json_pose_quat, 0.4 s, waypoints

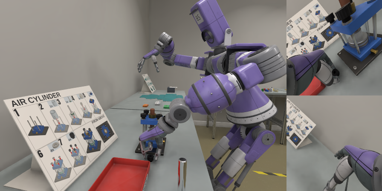R 496 -81 338, 0 0 -100, 100 0 0, 96, tips 15 -12 123, 21 106 124, 4 106 125, -13 107 122. L 490 419 19, 0 0 -100, -94 34 0, 12, tips 15 -28 124, 15 -65 126, 7 -45 63, -10 -43 56. Base. Camera 505 1025 350, 2 -99 -16, -100 -2 0
{"right": {"position": [0.496, -0.081, 0.338], "rotation": [0.000, 0.707, 0.707, 0.000], "gripper": 0.096, "thumb": [0.015, -0.012, 0.123], "index": [0.021, 0.106, 0.124], "middle": [0.004, 0.106, 0.125], "ring": [-0.013, 0.107, 0.122]}, "left": {"position": [0.490, 0.419, 0.019], "rotation": [0.001, -0.576, 0.817, -0.001], "gripper": 0.012, "thumb": [0.015, -0.028, 0.124], "index": [0.015, -0.065, 0.126], "middle": [0.007, -0.045, 0.063], "ring": [-0.010, -0.043, 0.056]}, "base": [0.000, 0.000, 0.000]}

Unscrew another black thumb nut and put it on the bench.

{"left": {"position": [0.490, 0.419, 0.029], "rotation": [0.001, -0.570, 0.822, 0.000], "gripper": 0.017, "thumb": [0.015, -0.025, 0.124], "index": [0.015, -0.069, 0.126], "middle": [0.007, -0.044, 0.068], "ring": [-0.010, -0.041, 0.061]}}
